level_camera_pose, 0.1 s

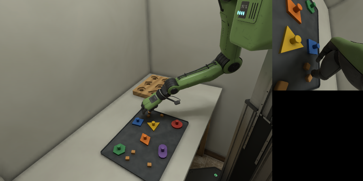R 14 588 713, -24 88 41, -89 -3 -45, 14, tips 15 26 125, 15 67 125, 6 44 74, -10 40 66. Base. Camera 632, -5 52 85, 100 9 0
R504647428476588541411497455014t500500500i500500500m500500500r500500500 B500500500

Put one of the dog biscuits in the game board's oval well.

R505651427479589541410500455014
